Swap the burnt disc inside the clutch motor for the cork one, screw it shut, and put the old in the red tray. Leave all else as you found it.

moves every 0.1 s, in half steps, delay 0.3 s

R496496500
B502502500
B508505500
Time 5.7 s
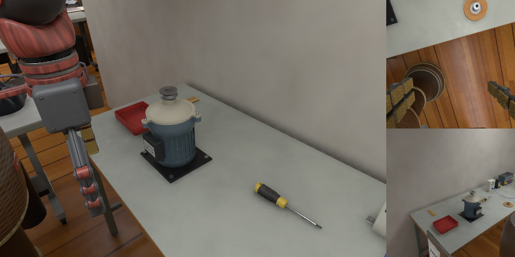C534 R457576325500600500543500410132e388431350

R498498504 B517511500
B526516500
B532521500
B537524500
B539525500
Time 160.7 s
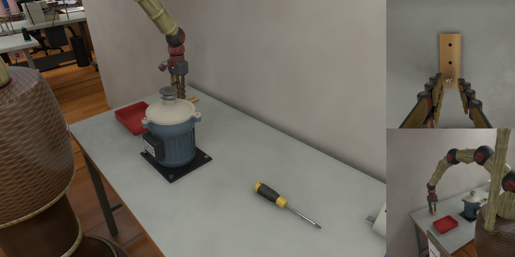C534 R478642533500600500559500419029e428496479

R493426406498606502500
R493428406498608502500
R495426406498608502500
R495426406498608500500
R495426406498608500500
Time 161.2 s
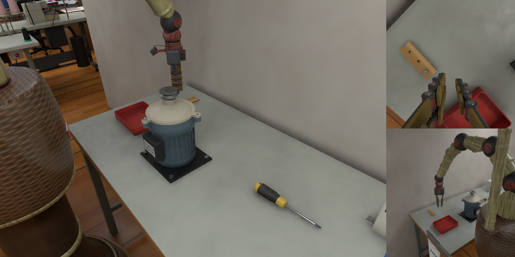C534 R477623512500600501479501402019e426473466

R492426404498608502500
R492428404498608502500
R494432404498608502500
R494442404496610502500
R494452404496610502500
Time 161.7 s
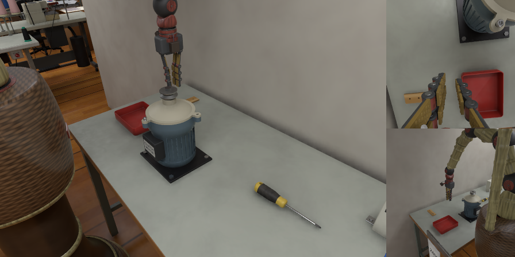C534 R475605489500600501408501460019e421453449

R495462406498606500500
R495474414498596500500
R495496438498570500500
R497516464498540500500
R499518484498518500500
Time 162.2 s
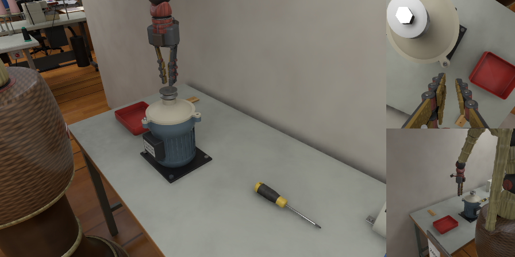C534 R474594465500600501414500550019e416442434

hold
hold
hold
hold
hold
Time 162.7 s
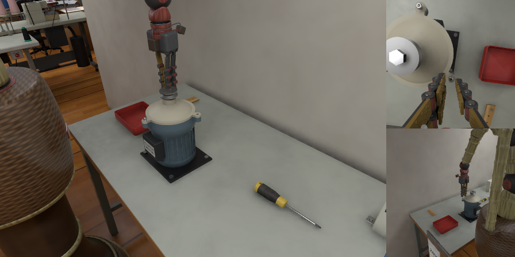C534 R474597461500600500425500566019e417443433

R500498498
R502500498
hold
hold
hold
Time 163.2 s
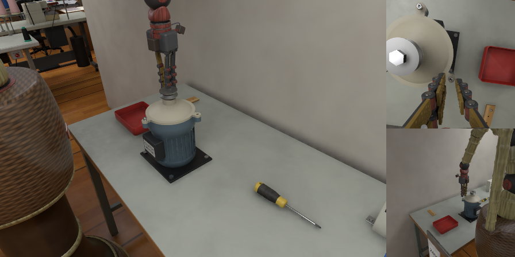C534 R474597461500600500425500566019e417443433

R496508496
R496522498
R498528498
R500524498
R498514496
R496504496
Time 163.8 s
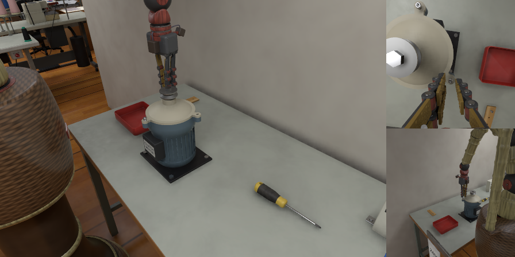C534 R473599461500600500425500566019e418445434

hold
R500496498500500500488
hold
R500498498
hold
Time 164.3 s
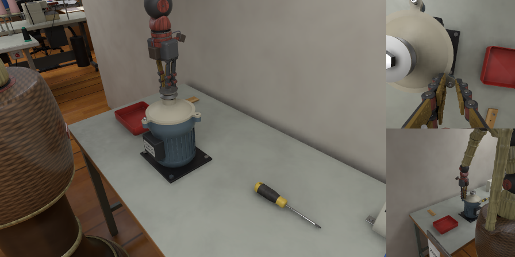C534 R474603461500600500425500566019e420447435

hold
hold
hold
R498496496500500500497
hold
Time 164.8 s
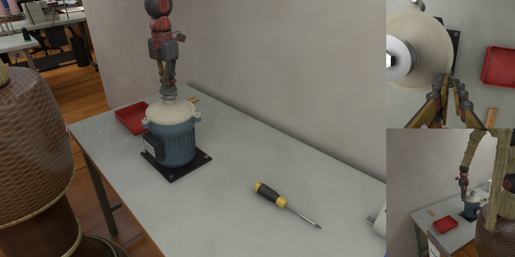C534 R474603461500600500425500566008e420447435

hold
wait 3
R498496496502454500500
R498496496502408500500
R498496496500384500500
R500496496500380500500
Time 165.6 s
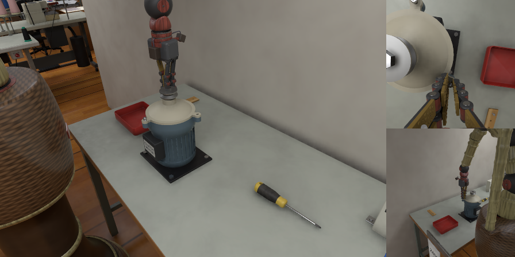C534 R474603461500600500425500566008e420447435

R500496496500380502500
R500496496500382502500
R500496496500382500500
R500496496502382500500
R500496496502382500500
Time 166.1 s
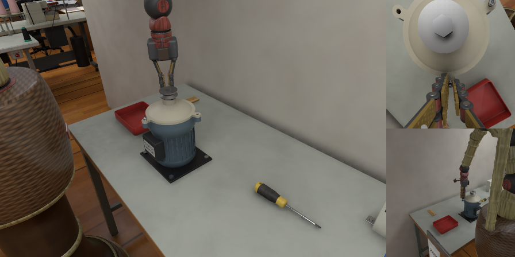C534 R474603461500600500405500468008e420447434

R500496496500382500500
R500496496500382500500
R500496498500382500500
R500496498500382500500
R500496498500382500500
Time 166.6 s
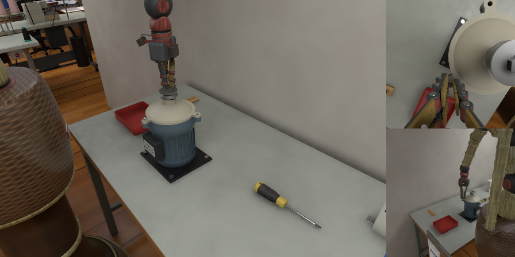C534 R474603460500600500470500405008e420447434

R500496498500382500500
R500496498502382500500
R500496498502382500500
R498498498500384500500
R498498498500382500500
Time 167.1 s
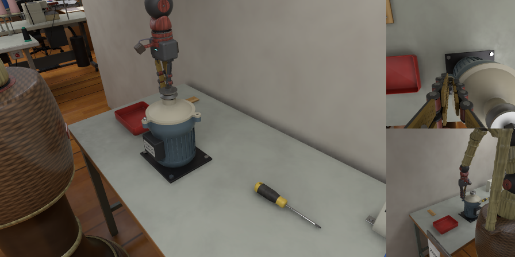C534 R474603460500600500575500433008e420447434

R498496498500382500500
R500496498500382500500
R498496498500382500500
R498498498502382500500
R498496498502382500500
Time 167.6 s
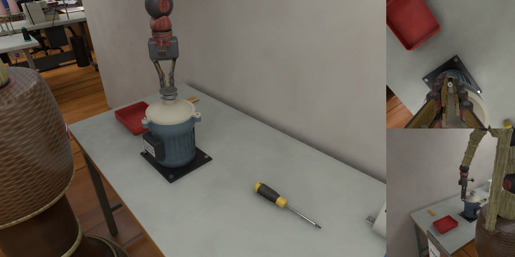C534 R474603461500600500598500521008e420447434

R498496498500382500500
R498496498500390500500
R498494498500430500500
R500492496500472500500
R500492496
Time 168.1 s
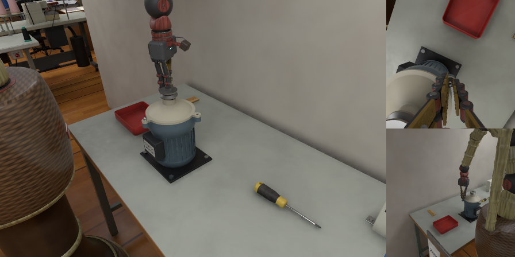C534 R474602461500600500521500598008e420447435

R498494496
R498496498
hold
R500494498
R500476500502502500500
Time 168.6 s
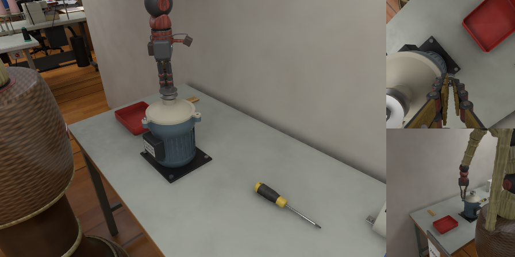C534 R474602461500600500500500600008e420446434

R501460508502510500500
R505464538500536500500
R510480569498564500500
R514500599498586500500
R517514611500596500500
R515534609502598500500
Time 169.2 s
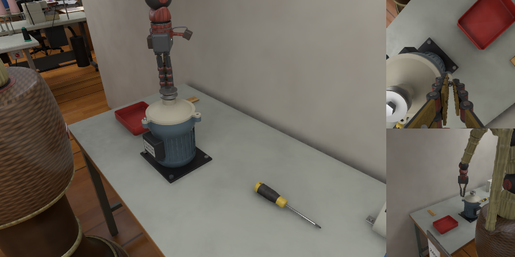C534 R474596466500600500517500599008e418444437

R512548603502594500500
R510560596502590498500
R514564595502588498500
R513566593502588498500
R513566593502588498500
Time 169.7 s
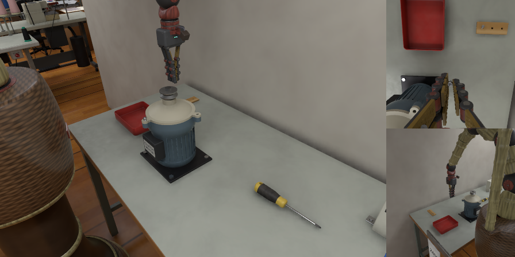C534 R479604494499600499584501555008e423458454

R512566595502586498500
R514564595502586498500
R514566595502588498500
R513564591502586498500
R510562581504576498500
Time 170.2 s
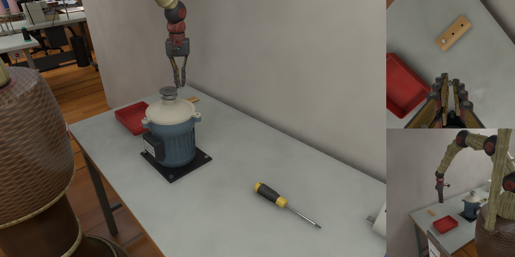C534 R482620516500600499599500488008e427475467

R509556565504562498500
R505552538504538498500
R503544516502518500500
R502526500
hold
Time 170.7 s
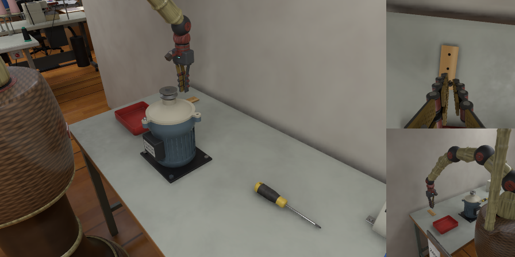C534 R485638540500600499566499425008e430502482

R500496496
R498494498502500498500
hold
hold
R502512496
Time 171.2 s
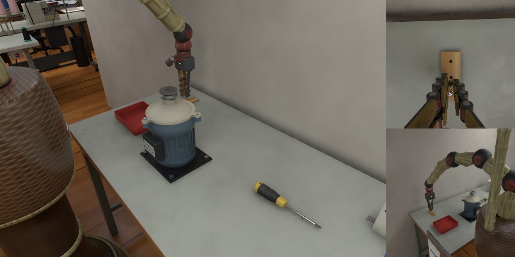C534 R485643541499600499563500422008e430506482

R504526496
R502530494
R502520496
R500510498
R498506498
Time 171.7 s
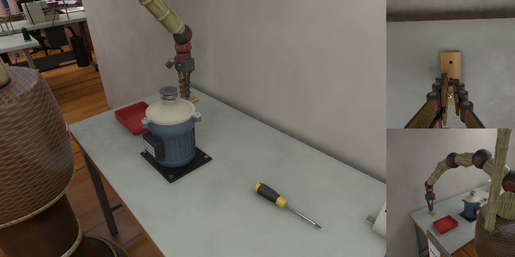C534 R486647541500600500563500422008e431510482

hold
hold
R498498496500500500511
hold
hold
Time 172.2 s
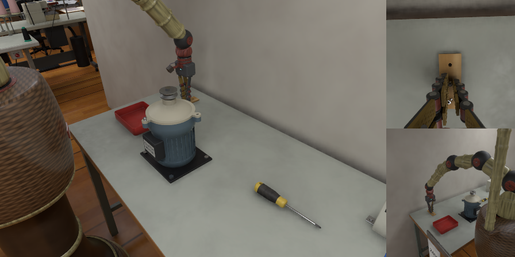C534 R486650541500600500563500422008e431512482

hold
hold
hold
hold
hold
hold
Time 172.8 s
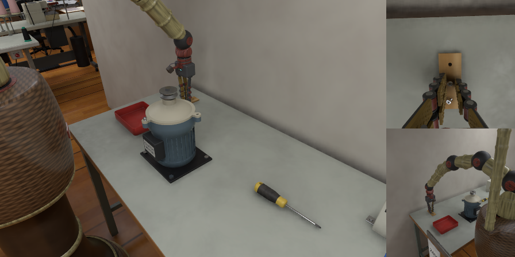C534 R486651541500600500563500422019e431512482

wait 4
R500494498
hold
hold
R498496496
R498492496
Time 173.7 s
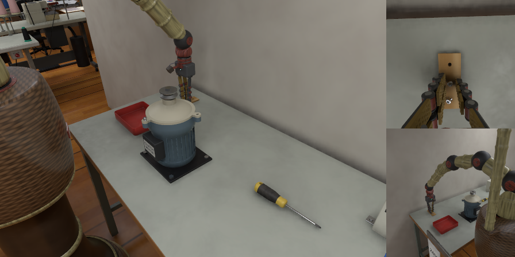C534 R486650541500600500563500422019e431512482

R498472496
R498448496500502500500
R497418484500510500500
R491400469500522500500
R491390457500532500500
R488392449500538502500
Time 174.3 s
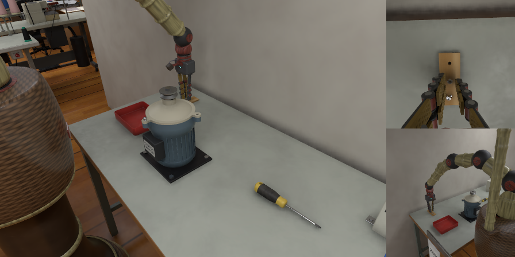C534 R486644541500600500562500422019e430503481

R488396445500540502500
R488396445498542502500
R488394445498542502500
R488394445498542500500
R487396443498544500500
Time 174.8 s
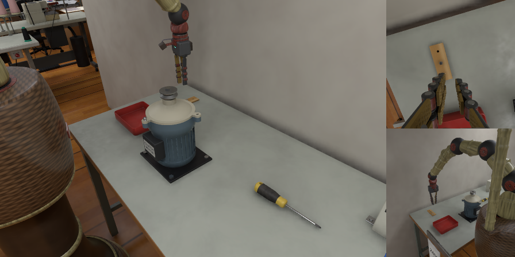C534 R483618529500600501536501407019e426476471

R487398439498546502500
R485402433498548502500
R484408425498552502500
R481418415498558500500
R479430407498562502500
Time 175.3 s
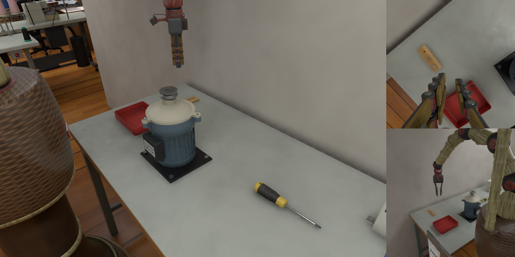C534 R480592515500600501498501400019e418454458

R476444398498566502500
R477456393498568502500
R475472388498570500500
R475486386498570500500
R473494384498570502500
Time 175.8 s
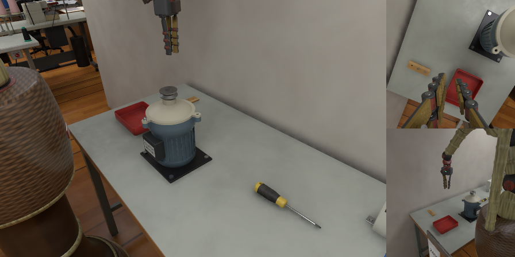C534 R475575493500600501448501415019e409437441

R475496386498570502500
R473498386498570500500
R473498386498570500500
R473496384498570500500
R475496384498570500500
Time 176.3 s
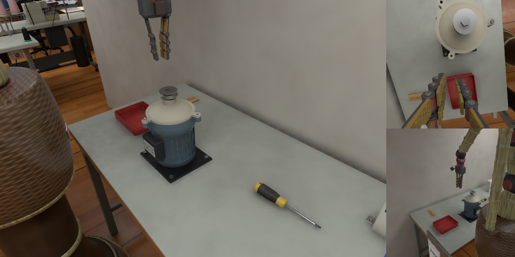C534 R468572464500600501408500461019e401430426

R475498386498570500500
R475506390498574500500
R478534405498582502500
R482564425496590502500
R491586459496584500500
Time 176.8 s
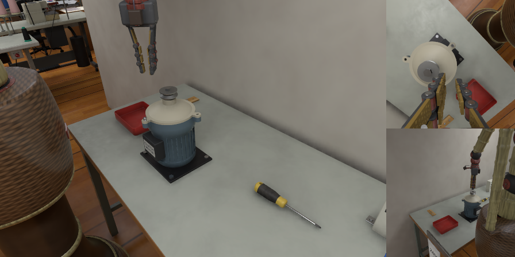C534 R462572436500600501402500522019e394425414

R497590484496570500500
R498576498498544498500
R498556500500522498500
R498528498500508498500
hold
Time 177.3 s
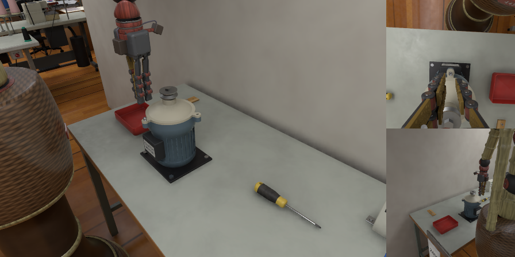C534 R459591423499600500438499579019e406434413

hold
hold
R498498500
hold
R498498500
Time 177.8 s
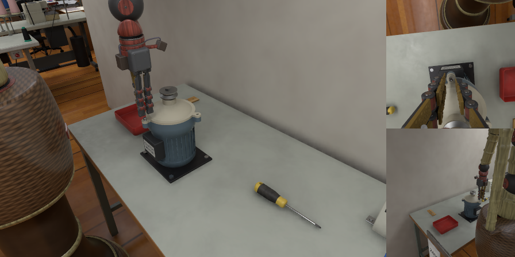C534 R459596423500600500443500582019e409436413

R498500502
hold
R498498500
hold
hold
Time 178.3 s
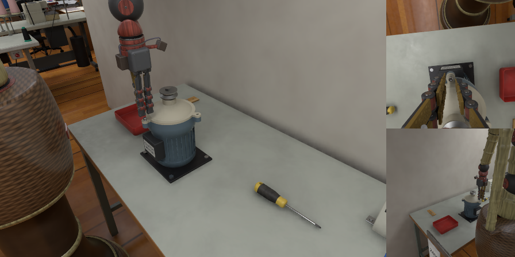C534 R459597423500600500443500582019e409436414

R498510498
R498522498
R498528498
R498524498
R498512498
hold
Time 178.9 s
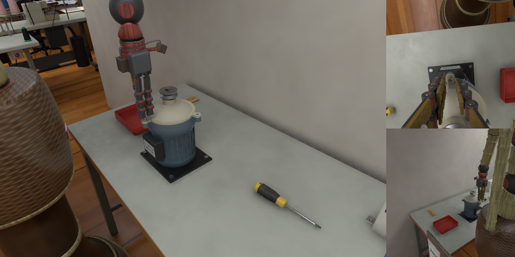C534 R459600423500600500443500582019e412439414

R498496500
R498498500500500500488
hold
hold
hold
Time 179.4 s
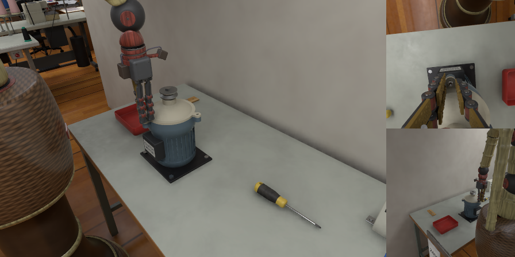C534 R459603423500600500443500582019e413440414

hold
hold
hold
R498496498500500500497
hold
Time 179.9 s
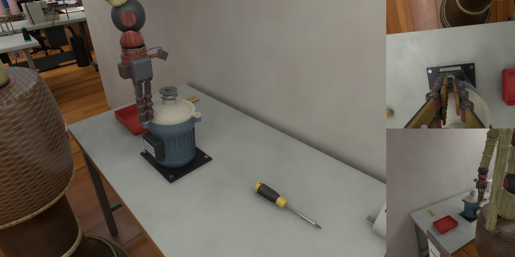C534 R459603423500600500443500582009e413440414

hold
hold
hold
R498496496
hold
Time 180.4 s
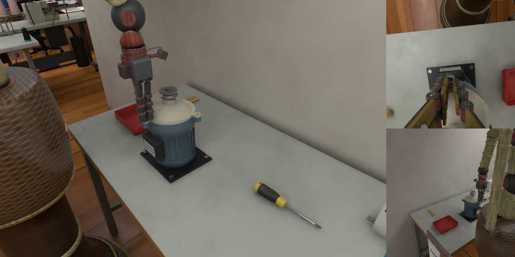C534 R459603423500600500443500582008e413440414

hold
R498494496500454500500
R498494496500408500500
R498494496500384500500
R500494496502382500500
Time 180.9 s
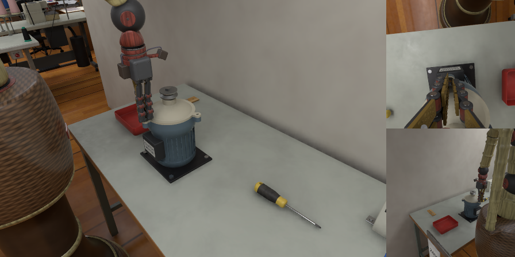C534 R459603423500600500441500581007e413440414

R500496496502380500500
R500496496500380498500
R500496496500380498500
R500496496500380500500
R502496496500382500500
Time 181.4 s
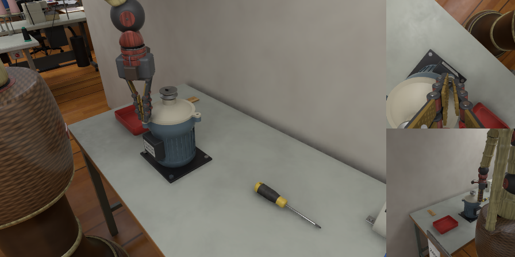C534 R459603423500600500400500493007e413440414

R502496496500382500500
R502496498500382500500
R502496498500382500500
R502496498502382500500
R502496498502382500500
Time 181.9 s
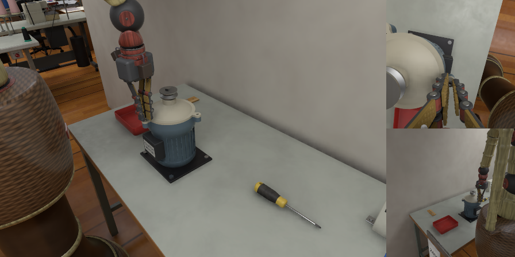C534 R459603423500600500456500410007e413440414

R502496498500382500500
R500496500500382498500
R500496500500382498500
R500496498502382500500
R498496500500382500500
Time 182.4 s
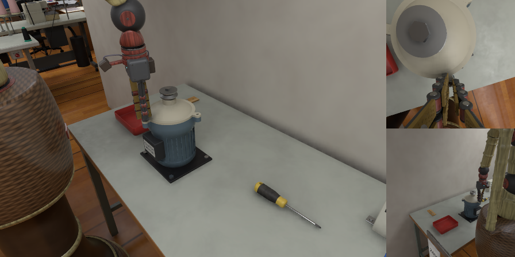C534 R459603423499600500555500417007e413440414

R498498500500382500500
R498498500500382500500
R498498500502382500500
R498496500502382500500
R498496498502382500500
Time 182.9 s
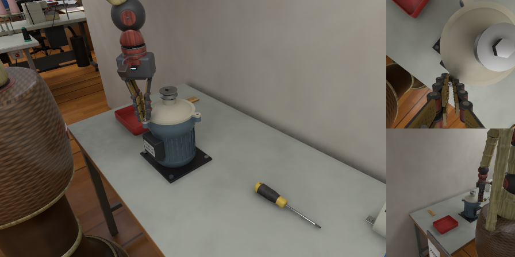C534 R459602423500600500600500506007e413440414

R498496498500382500500
R498496498500390498500
R498494498500428498500
R498492498
R498492498500496500500
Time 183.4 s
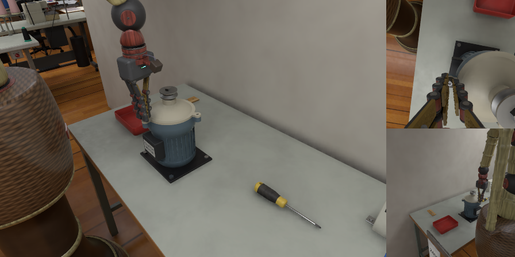C534 R459602423500600500545500589007e413440414

hold
hold
hold
hold
R498476498
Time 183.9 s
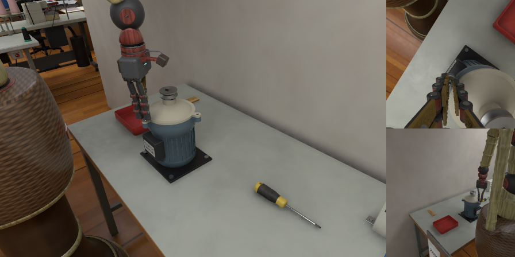C534 R459601423500600500525500597007e412439414

R498452498500502500500
R500426498500510500500
R496410498500520500500
R500394500500526500500
R500388506500532502500
R506396526500544502500
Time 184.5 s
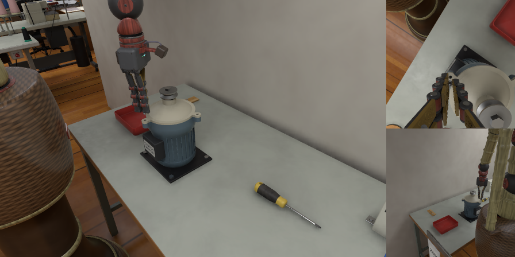C534 R459591423500600500529500596007e403431412

R514418551500554502500
R520468577500556502500
R528516594500552502500
R526550600500548502500
R526558598500546500500
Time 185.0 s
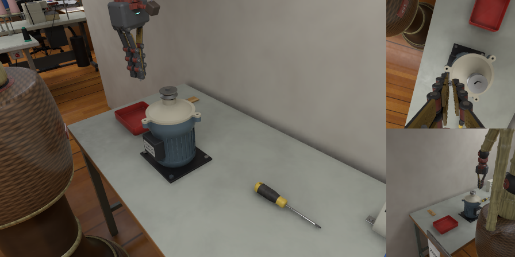C534 R460568428501600500558500582007e390423412

R522560595502544500500
R521558593502542498500
R524558594502542498500
R524558596502544498500
R526560596502544500500
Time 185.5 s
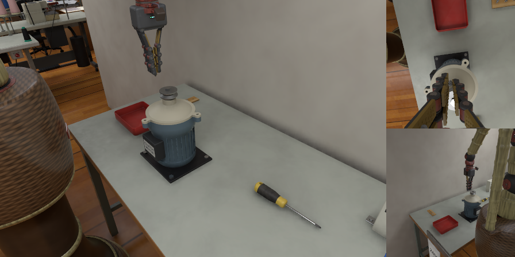C534 R468580455499600499588501548007e406433427

R526560594502544500500
R526560594502542498500
R526560594502542498500
R524560594502544498500
R523560592502544498500
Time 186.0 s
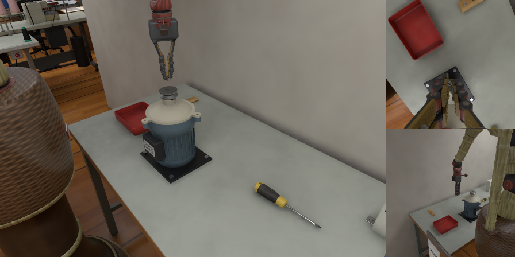C534 R475595480499600499599501511007e418448445

R526560594502542498500
R526560594504542498500
R526560594504544500500
R526560594502544500500
R526560594502544498500
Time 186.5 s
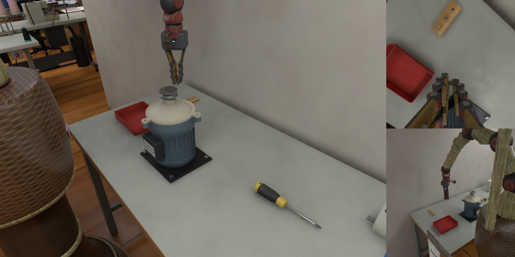C534 R482610505500600499597500474007e426466461

R524560594502542498500
R524560594502542498500
R523560592502542498500
R521560583502540498500
R518556569504532498500
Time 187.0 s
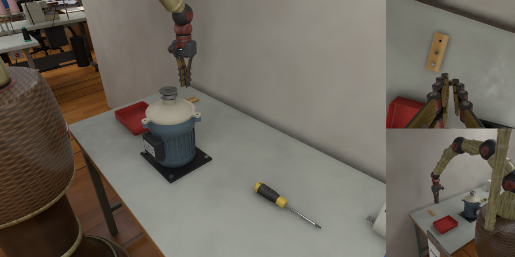C534 R488626530499600499580500440007e431490476

R511552539504520498500
R503546516502510500500
R498528500
hold
hold
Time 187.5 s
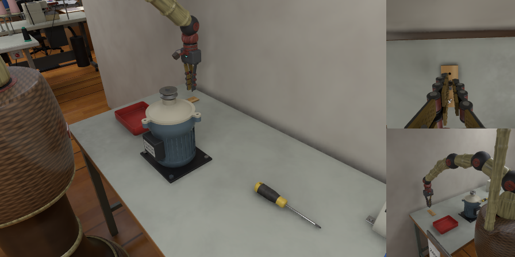C534 R493640547500600499562500421007e433513483

R498496496502500498500
hold
hold
R500514498
R502528496
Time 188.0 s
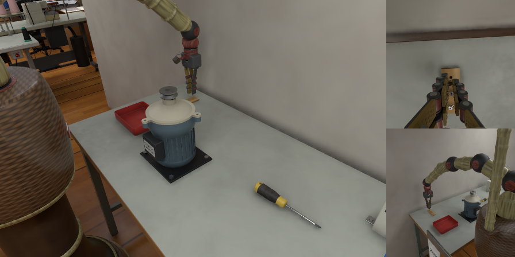C534 R493643547500600500561500421007e433514483

R500532494
R500520498
R498510498
R498504496
R498502496
